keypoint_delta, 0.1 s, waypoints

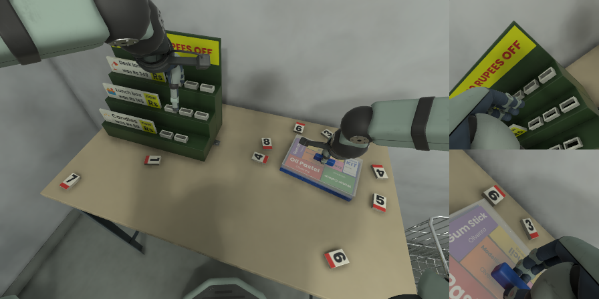R 306 515 369, -1 100 -1, 54 2 84, 9, tips 12 27 105, 19 48 105, 5 49 105, -9 36 47. L -107 289 392, 0 100 0, 4 0 -100, 81, tips 13 10 103, 18 -89 104, 3 -89 105, -11 -90 102. Base. Camera 568, 0 79 62, 100 0 0

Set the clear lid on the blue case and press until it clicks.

R500511500505501506495501492t504521492i499490496m500491496r500499501 L500500500 B500500500
